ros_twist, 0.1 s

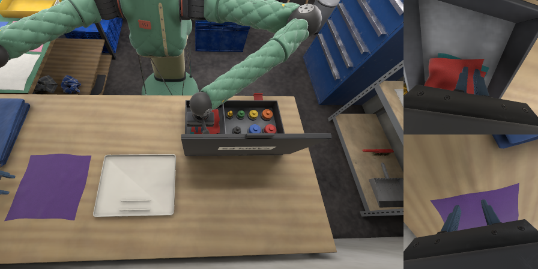R 966 -488 68, 0 0 -100, -100 -1 0, 48. L 719 239 35, 0 0 -100, 0 -100 0, 14. Base. Camera 1109 208 825, -42 5 -91, 2 100 4

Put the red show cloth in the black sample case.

right_twist: {linear: {x: 0.000, y: 0.000, z: 0.000}, angular: {x: 0.00, y: 0.00, z: 0.00}}
right_gripper: {position: 0.048}
left_twist: {linear: {x: 0.004, y: 0.000, z: -0.025}, angular: {x: 0.00, y: 0.00, z: 0.00}}
left_gripper: {position: 0.014}
cmd_vel: {linear: {x: 0.000, y: 0.000}, angular: {z: 0.00}}
